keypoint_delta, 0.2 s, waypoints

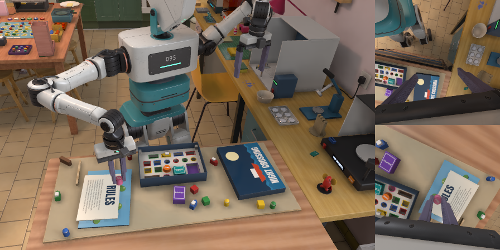R -210 828 745, -1 100 0, -91 -1 -42, 24. L 295 595 1171, 0 100 0, 86 0 51, 128. Base. Camera 931, 3 61 79, 100 -5 0

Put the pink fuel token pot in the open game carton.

R551494525499500498506500504 L500500500500500499500500499 B500500500
